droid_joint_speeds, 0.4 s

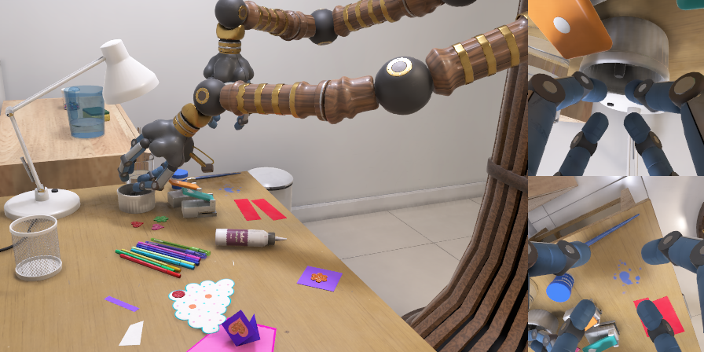R joints 69 70 -84 105 70 -99 -78, 643 -437 167, 3 -1 -100, -35 94 -2, 74, tips 0 -47 178, 47 0 179, -1 47 178, -46 1 179. L joints -17 63 -61 38 36 -43 -10, 916 -309 77, 57 -38 -73, -20 80 -57, 31, tips 0 26 179, 26 0 179, 0 -25 178, -26 0 179. Torso joints 313. Camera 1097 954 547, -35 -87 -35, -93 37 3

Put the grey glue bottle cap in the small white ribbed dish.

[0.00, 0.00, 0.00, 0.00, 0.00, 0.00, 0.00, 0.62, 0.000, 0.000, 0.000, 0.000, 0.000, 0.000, 0.000, 0.000, 0.000, 0.000, 0.000, 0.000, 0.02, -0.01, 0.00, 0.04, -0.01, -0.02, 0.01, 0.84, 0.000, 0.000, 0.000, 0.000, 0.000, 0.000, 0.000, 0.000, 0.000, 0.000, 0.000, 0.000, 0.000]
